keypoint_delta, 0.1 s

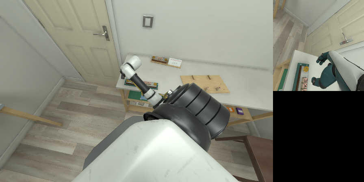R -72 571 510, 16 97 19, -79 1 61, 51, tips 15 14 124, 24 80 125, 6 80 125, -10 40 64, -22 40 56. Base. Head -43 58. Camera 708, 0 85 52, 100 0 0

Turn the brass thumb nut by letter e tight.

R510503445515474593481478542t500500500i500500500m500501500r500500502l501500502 B500500500
